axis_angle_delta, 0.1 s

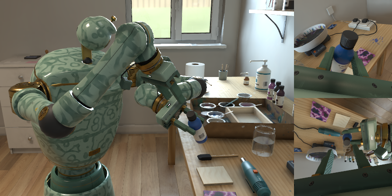R 611 -23 321, 13 58 -81, -99 16 -5, 47. L 619 82 202, 94 13 -31, -5 -85 -52, 40. Camera 1085 -611 566, -67 68 -31, 71 70 -1

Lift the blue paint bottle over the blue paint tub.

right position: 0.5 2.9 -1.6; rotation: -0.05 0.78 -0.62 15.2
left position: 0.0 0.0 0.0; gripper: 3.3
